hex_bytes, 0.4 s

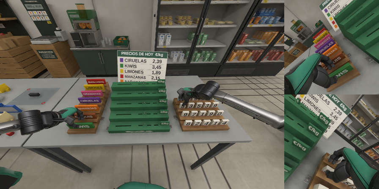R 247 438 421, -2 100 7, 0 -7 100, 28, tips 15 25 125, 24 68 126, 6 68 125, -10 40 66, -21 39 59. L -347 460 293, 1 100 7, 3 7 -100, 27, tips 15 -26 125, 24 -68 125, 6 -68 125, -10 -40 66, -22 -40 60. Base. Head 6 38. Camera 544, 0 67 74, 100 1 0

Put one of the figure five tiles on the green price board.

7B27E284E800800800D008018488008007B48008007C17FF8008008008008008008068037FA800800800B62800800800800800800800800800800800800800800800800800800800800
